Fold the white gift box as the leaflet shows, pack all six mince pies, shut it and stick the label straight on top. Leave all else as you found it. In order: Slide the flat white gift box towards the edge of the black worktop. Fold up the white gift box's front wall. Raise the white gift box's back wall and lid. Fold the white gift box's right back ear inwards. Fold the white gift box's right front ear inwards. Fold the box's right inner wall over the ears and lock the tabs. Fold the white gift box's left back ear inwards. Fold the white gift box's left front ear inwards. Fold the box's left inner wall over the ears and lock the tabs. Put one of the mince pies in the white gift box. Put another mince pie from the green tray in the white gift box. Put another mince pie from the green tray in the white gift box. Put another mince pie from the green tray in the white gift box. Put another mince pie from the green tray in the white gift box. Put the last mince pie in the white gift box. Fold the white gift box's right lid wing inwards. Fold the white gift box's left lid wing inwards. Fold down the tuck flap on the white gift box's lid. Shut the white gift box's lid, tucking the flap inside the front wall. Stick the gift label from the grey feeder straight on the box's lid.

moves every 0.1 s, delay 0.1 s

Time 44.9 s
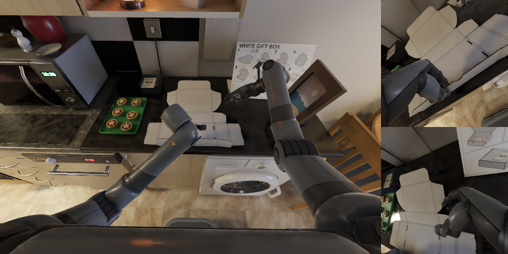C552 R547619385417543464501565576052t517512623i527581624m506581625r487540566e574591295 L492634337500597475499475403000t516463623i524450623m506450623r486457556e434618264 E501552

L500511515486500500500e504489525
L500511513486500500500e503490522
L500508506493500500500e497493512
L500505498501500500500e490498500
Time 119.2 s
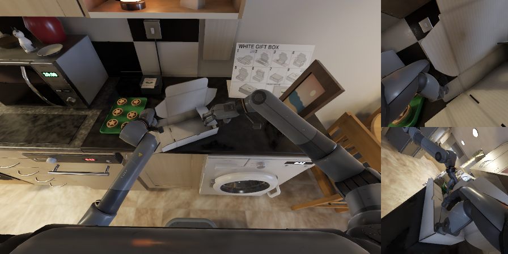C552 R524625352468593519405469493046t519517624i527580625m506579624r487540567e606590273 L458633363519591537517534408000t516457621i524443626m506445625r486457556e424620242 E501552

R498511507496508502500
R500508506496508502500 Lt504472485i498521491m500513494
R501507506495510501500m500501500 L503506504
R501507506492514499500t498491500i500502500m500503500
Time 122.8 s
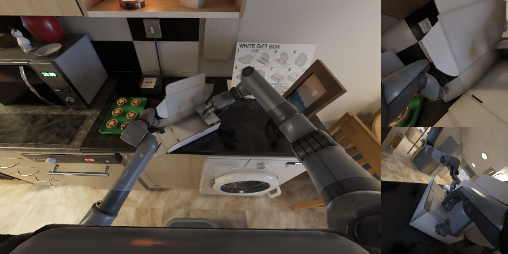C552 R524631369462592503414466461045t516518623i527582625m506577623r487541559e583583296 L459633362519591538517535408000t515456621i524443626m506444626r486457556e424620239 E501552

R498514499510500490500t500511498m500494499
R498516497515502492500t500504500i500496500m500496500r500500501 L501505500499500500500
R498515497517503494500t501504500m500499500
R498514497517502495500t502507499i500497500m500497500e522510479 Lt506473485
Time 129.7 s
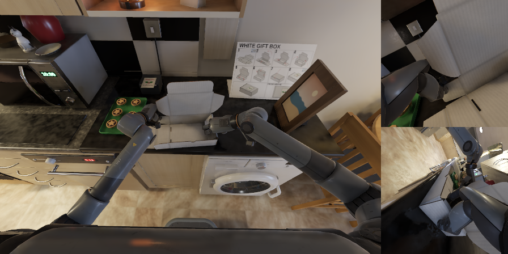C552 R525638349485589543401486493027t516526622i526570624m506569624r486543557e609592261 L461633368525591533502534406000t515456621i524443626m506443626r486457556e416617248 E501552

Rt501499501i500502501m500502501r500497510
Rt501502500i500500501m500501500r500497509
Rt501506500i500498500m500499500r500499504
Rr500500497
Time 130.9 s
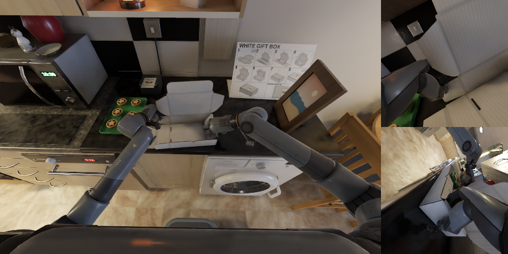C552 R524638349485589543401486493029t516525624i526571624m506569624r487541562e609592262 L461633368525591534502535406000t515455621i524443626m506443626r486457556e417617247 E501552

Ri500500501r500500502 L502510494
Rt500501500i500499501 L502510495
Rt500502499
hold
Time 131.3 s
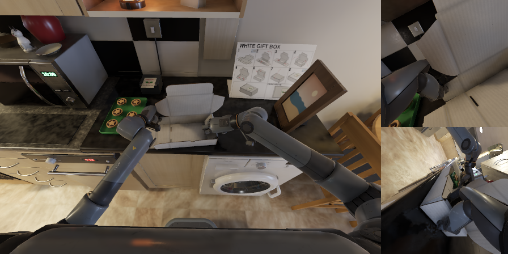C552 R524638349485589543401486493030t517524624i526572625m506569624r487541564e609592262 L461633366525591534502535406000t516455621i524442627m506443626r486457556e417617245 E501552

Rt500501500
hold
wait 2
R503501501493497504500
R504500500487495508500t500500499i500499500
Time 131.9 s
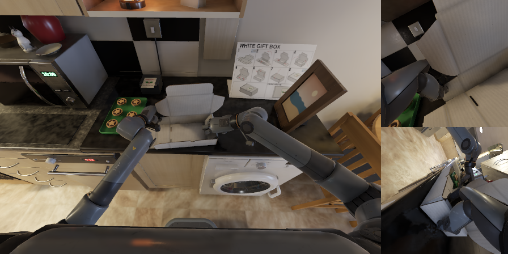C552 R524638349485589543401486493029t516524624i526572625m506569624r487541564e609592262 L461633366525591534502535406000t516455621i524442627m506443626r486457556e417617245 E501552

R505498499484494509500t500499500i500501500m500501500
R505497499484494509500t500498500i500502500m500502500
R505497499484494510500t500497501i500503500m500502500 L502510499
R505497499483494510500t500497500m500501500
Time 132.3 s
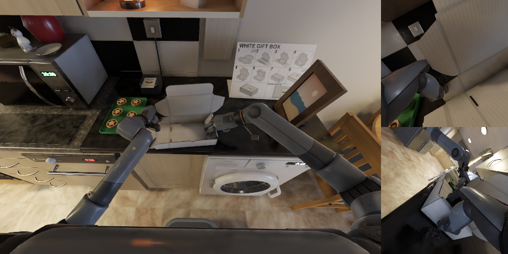C552 R526637347471593521404472490032t516524623i526573625m506571624r487541564e607591266 L461633366525591534502535406000t516455621i524442627m506443626r486457556e417617245 E501552

R505497500483494509500
R505497500485495509500
R504498500489496507500
R503499500493498504500m500498499
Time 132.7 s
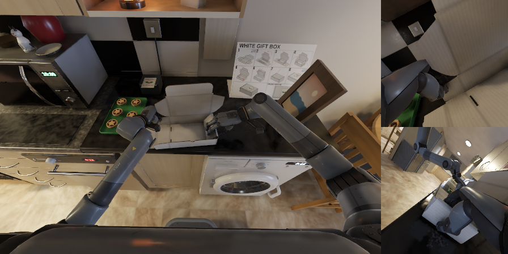C552 R527635345457590496410457490037t516521623i526575625m506574625r487541564e603592272 L461633366525591534502535406000t516455621i524442627m506443626r486457556e417617245 E501552

R502500501497499501500
Rm500497499
Rm500497499
Rm500496499
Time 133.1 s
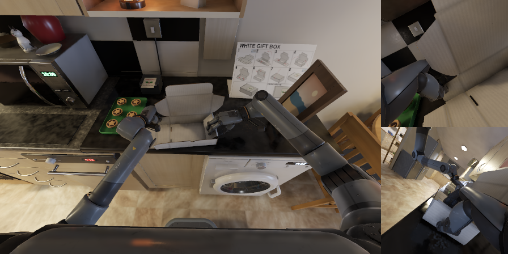C552 R527635345454588490412453491037t516521623i526575625m506574624r487541564e601593274 L461633366525591534502535406000t516455621i524442627m506443626r486457556e417617245 E501552

Rt500496500i500503500m500500499
R501504501t500491500i501508499m500507499r500500501
R501507501t500488500i501509499m500512499r500499502
R501508501i501506500m500512500r500500502
R500508501t501495500m500508500r500500502 Lt505475486i498522490
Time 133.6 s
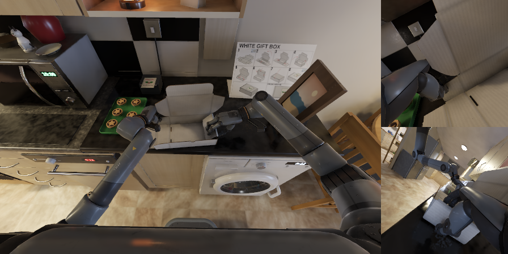C552 R528636345454588490412453491052t516513623i527582624m506581623r487541565e601593274 L461633366525590534502535406000t516455621i524442627m506443626r486457556e417617245 E501552

R499508501m500502501r500500502
R499510501m500498501
R500513501m500497501
R500515501r500499501
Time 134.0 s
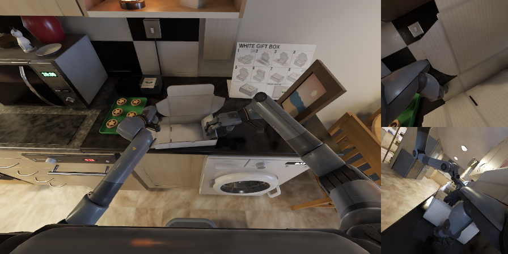C552 R527637346453588491413453490062t517508623i527585625m506587624r487541567e600594274 L461633366525590534502535406000t516454621i524442626m506443626r486457556e417617246 E501552

R500517501 L501511501
R500518501
R500519501r500498500
R499520501i500498500m500499500 Lt505477488i498524491
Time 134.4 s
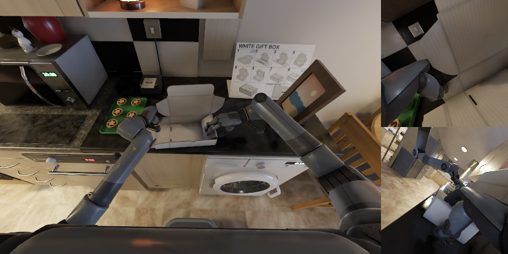C552 R527638346452588493413452489061t517508623i527586625m506586625r487541567e600594275 L461633366525590535502535406000t516454620i525441626m506443626r486457556e417617246 E501552

L500512503
Rr500497500
R500521500r500497499 L501512503
hold
hold
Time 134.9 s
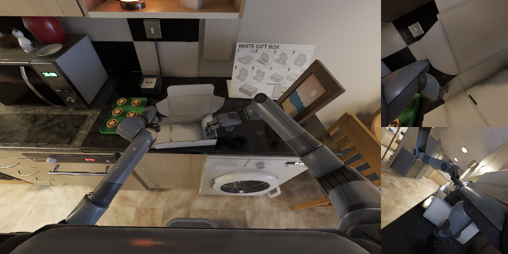C552 R527638347452587494413451489061t517508623i527585625m506585625r487541567e600594275 L461633367525590535502535407000t516454621i525441627m506443625r486457556e417617246 E501552

Rr500497499
L501512503
Ri500498499
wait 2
Ri500498500r500497499
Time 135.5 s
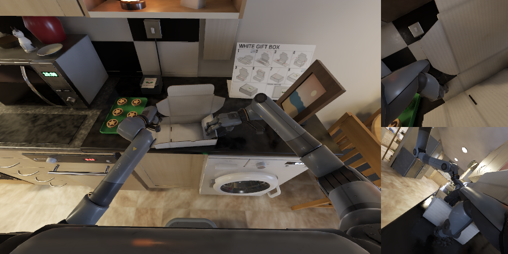C552 R527637347452588494413452489060t517508623i527585624m506585625r487540567e600594275 L461633367525590535502535406000t516454621i525441627m506444625r486457556e417617246 E501552

Rt500506500i500498501m500495500r500499500
Rt500511500m500489500r500499500 Lt503477488i498525490
Rt500512500m500500499r500501500
Rt500511500i500499500m500502499r500499500
Rt500509500r500499501
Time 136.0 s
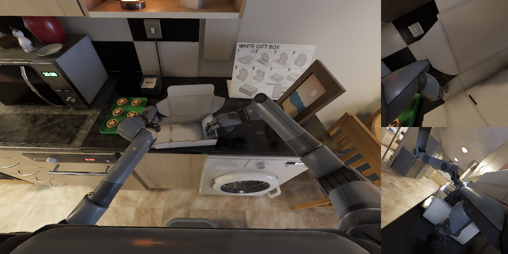C552 R527638347452588494413452489049t517517623i527584625m506582625r487541566e600594275 L461633367525590535502535406000t516454621i525441627m506444625r486457556e417617246 E501552

Rt500509500i500500499
Rt500501499i500496500m500496500r500498500
Rt501510497i499491500m500491499r500499498
Rt502519493i499485499m500485497r500500497
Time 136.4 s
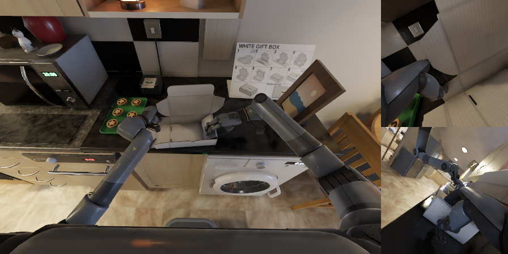C552 R527638347452587494413452489041t517527623i527585624m506584624r487542567e600594275 L461633367525590535502535406000t516454621i525441627m506444625r486457556e417617246 E501552

Rt502522492i499484498m500485497
Rt502521492i499483497m500484496r500500498
Rt502521492i499485497m500486497r500500498
R501521500t502522492i499486497m500487497r500500498
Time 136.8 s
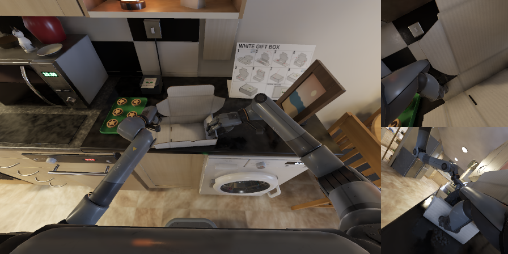C552 R527638347452588494413452489023t518535621i526574624m506574623r486545564e600594275 L461633366525590535502535406000t516454621i524441627m506443625r486457556e417617246 E501552

R500521500t503522491i499486497m500488496r500500498
Rt503523491i499486497m500487496
R499521500
R499522500
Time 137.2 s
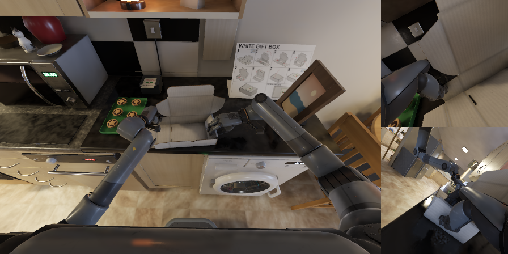C552 R528638347452588494413452489018t517536621i526572624m506571623r486547562e600594275 L461633367525590535502535407000t516455621i524441627m506443625r486457556e417617246 E501552

hold
hold
hold
R499521500
hold
hold
R499522500
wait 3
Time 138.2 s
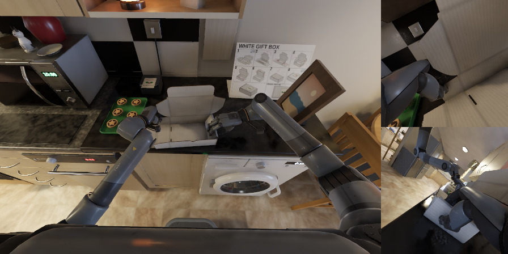C552 R528638347453588494413452489018t517537621i526571624m506570623r486547562e600594275 L461633367525590535502535407000t516455621i524441627m506443625r486457556e417617246 E501552

hold
Lt502487494i499514495m500510495
Lt500499500i500501500m500501500
Lt500501500i500499500m500499500
Lt500502500i500499500m500499500
Lt500502500i500499499m500499499
Lt500502500m500498499
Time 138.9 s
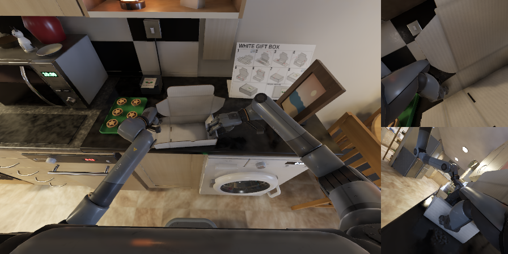C552 R528638347453588494413452488018t518537621i526571624m506570623r486547562e600594275 L461635366525591533502534406001t516457621i525438627m506441626r486457556e417617246 E501552

R498522500 Lt500510501i501491499m500493499r500501503
Lt501520502i501490498m500489500r500503506
Lt501516502i501488498m500491500r500502507
Li500498498m500496500r500501506
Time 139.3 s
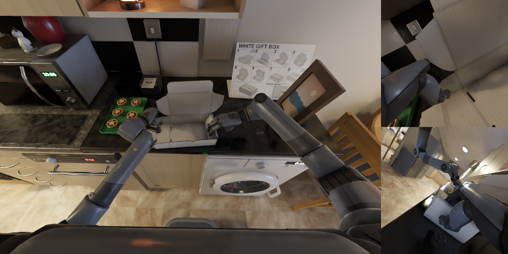C552 R528638347453588494413452488018t518537621i526571624m506570623r486547562e600594275 L461636366525591533502534406023t516471623i526429625m506433625r487459560e417618246 E501552

L499503504i500502500r500500505
Li500505500
hold
hold
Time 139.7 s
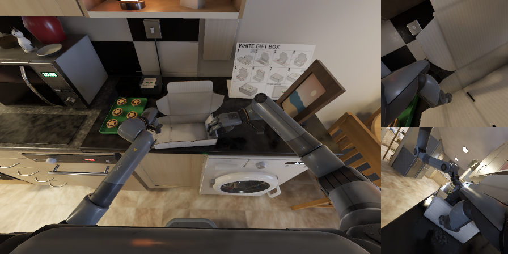C552 R528638347453588494413452488018t518537621i526571624m506570623r486547562e600594275 L461636366525591533502534406029t517476623i526430625m506431625r487459566e417617246 E501552

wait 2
L497501504
L490496504
L483490503499500500500
R499521500 L479485501498500500500
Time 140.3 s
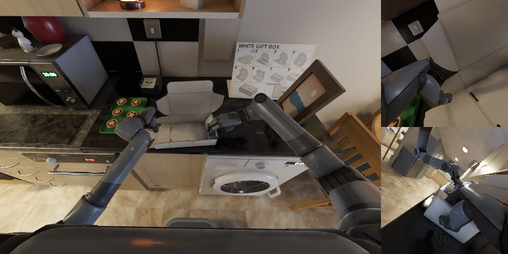C552 R527638347453588494413452488018t518537621i526571624m506570623r486547562e600594275 L458633366525591533501534406029t517476623i526430625m506431625r487459566e415617246 E501552

L482482492495499501500
L492480479491497502500
L507481469488496503500
L519485467487495504500
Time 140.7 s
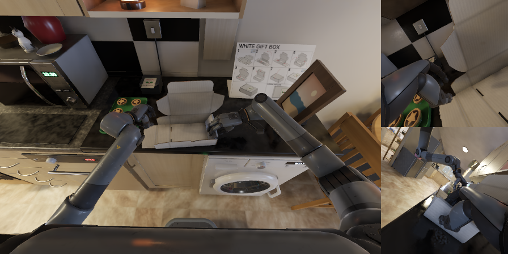C552 R528638346453588494413452488018t517537621i526571624m506570623r486547562e600594274 L453624358522594526504526403029t517476623i526431625m506431625r487459566e409614244 E501552

L530491469488496505500
L539497475491498505500
L546501479492499505500
L550503481493499506500e522506523
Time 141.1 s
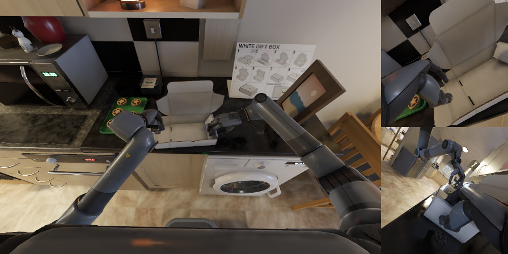C552 R528638347453588494413452488018t517537621i526571624m506570623r486547562e600594275 L467621343515598513507512401029t517476623i526431625m506431625r487459566e413616246 E501552

L550504483494500506500
L546506484494500505500
L539510487494500504500
L528516493496500502500
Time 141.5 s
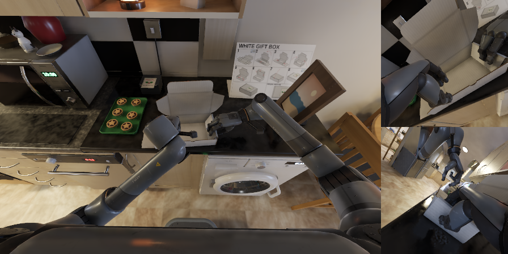C552 R528638346453588494413452488018t518537621i526571624m506570623r486547562e600594275 L487622333507600505508505400029t517476623i526431625m506431625r487459566e424618255 E501552

L516521500497500501500
L506525505
L501524507
L499516506
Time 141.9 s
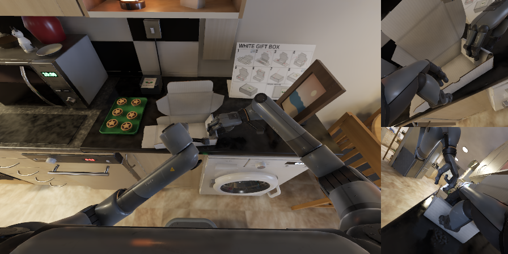C552 R528638346453588494413452488018t518537621i526571624m506570623r486547562e600594275 L493630332505600502508502400029t517476623i526431625m506431625r487459566e428619255 E501552

hold
L500503504
Lt500499500i500502500m500503499
Lt500496500i500505500m500506499
Lm500505500
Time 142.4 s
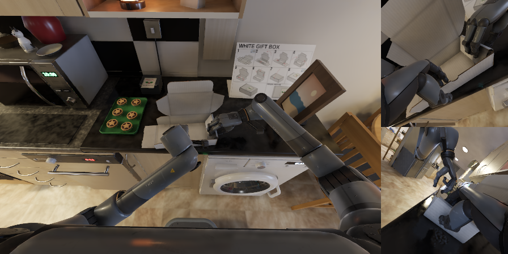C552 R528638347453588494413452488018t518537621i526571624m506570623r486547562e600594275 L493633332505600502508502400028t517476623i526431625m506431625r487459566e428619254 E501552

Lt500496500i500505500m500504500
Lt500497500i500505500m500504500
Lt500497500i500505500m500505500
Lt500496500i500505500m500505500
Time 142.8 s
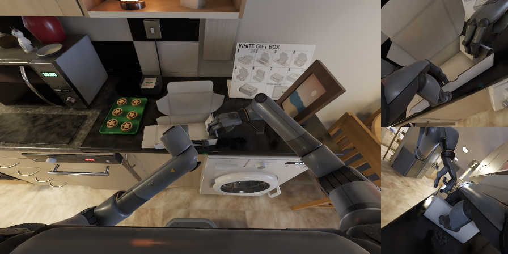C552 R528638347453588494413452488018t518537621i526571624m506570623r486547562e600594275 L493633332505600502508502400017t517471623i525437625m506438624r487459566e428619254 E501552

Lt500496500i500505500m500505500
Lt500496500i500505500m500505500
Lt500496500i500502500m500499500
Lt500496500i500500499m500499499
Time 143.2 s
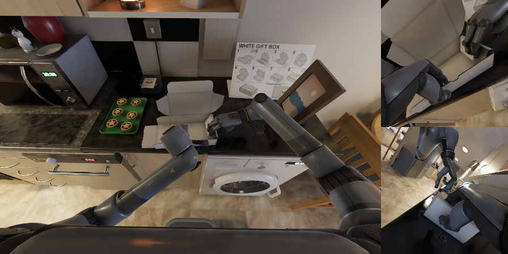C552 R528638346453588494413452488018t518537621i526571624m506570623r486547562e600594274 L493633332505600502508502400008t517467623i524442625m506442625r487459566e428619254 E501552

Lt500496500
Lt500496500
Lt500496500
Lt500496500i500499500
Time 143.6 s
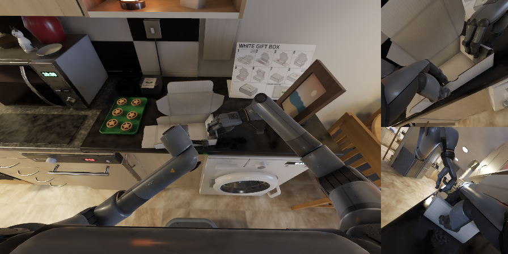C552 R528638346453588494413452488018t518537621i526571624m506570623r486547562e600594275 L493633332505600502508502400004t517462623i525442624m506441624r487459566e428619254 E501552

Lt500498499i500501500m500501500
Lt501490496i500506498m500506498r500500498
Lt503479490i499512496m500511495r500500497
Lt504473486i499515494m500514493
Lr500500497
Lt504474487i499514494r500500497
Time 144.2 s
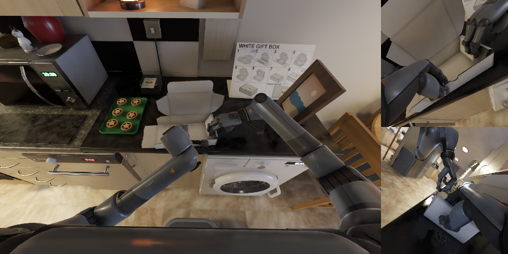C552 R528638346453588494413452488018t518537621i526571624m506570623r486547562e600594274 L493633332505600502508502400000t517457622i524443624m506443624r487459564e428619254 E501552

Lm500513493
Lr500500497
L499502505
L499502507
L499503508r500499498
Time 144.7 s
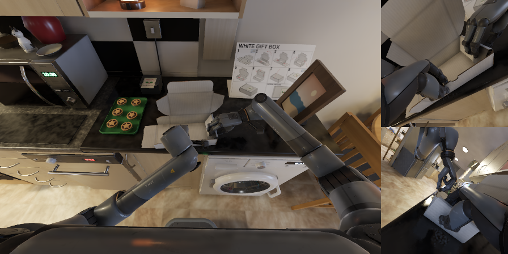C552 R528638346453588494413452488018t518537621i526571624m506570623r486547562e600594275 L493633332505600502508502400000t517457622i524444624m506443624r487459560e428619254 E501552

Rt503521491m500489496
hold
Lt505473486r500499499
hold
Rt501514495i499492498m500493498r500499500
Rt500503499i500498500m500498500r500499500
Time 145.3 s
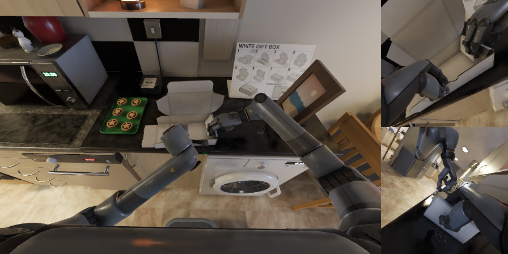C552 R528638347453588494413452489017t518537621i526571624m506570623r486547562e600594275 L493633333505600502508502400000t516458622i524444624m506444623r486458557e428619255 E501552

Rt500499500i500501500m500501500r500500501
Rt500498500i500501500m500501500r500499500
Rt500498500m500500499r500499500
R500521500t500498500i500500499m500500499r500499499
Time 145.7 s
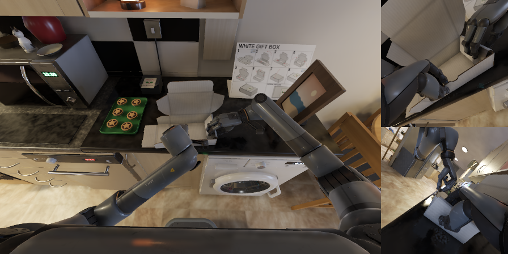C552 R528638347452588494413452489023t517535621i526575625m506574624r486548563e600594275 L493633333505600502508502400000t516458622i524444624m506444623r486457557e428619254 E501552

Rt500496500i500502499m500502499
Rt500496501
Rt500497500
Rt500499500
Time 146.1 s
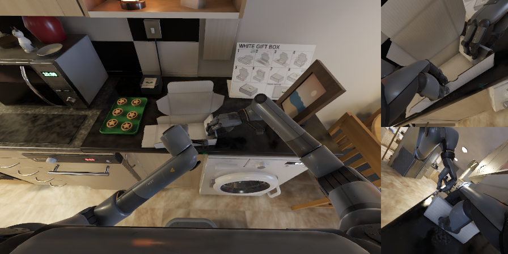C552 R527638347452587494413452489029t517531621i526578624m506577623r486548563e600595275 L493633333505600502508502400000t516457622i524444624m506444623r486457557e428619254 E501552

R500520500i500499501m500499500
R499520500r500498498
R498520500
R498520500i500498500r500498498
